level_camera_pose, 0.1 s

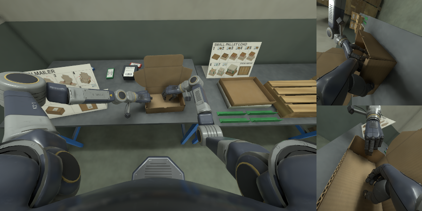R 69 626 460, -19 98 4, -96 -20 18, 21, tips 15 29 125, 21 64 126, 4 65 125, -13 66 121, -28 68 109. L -82 605 436, 3 83 55, -100 7 -4, 4, tips 13 -35 124, 23 -53 124, 6 -54 123, -10 -43 56, -22 -42 51. Base. Head 0 57. Camera 648, 0 84 54, 100 0 0
R517657365481598504404480518021t500500500i500500500m500500500r500500500l500500500 L479651359503583555400507496004t500500500i500500500m500500500r500500500l500500500 B500500500 E500500

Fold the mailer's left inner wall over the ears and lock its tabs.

R517660364480598503404479518031t496490501 L480655359500578563400504495000t501480493i499505498m500506497
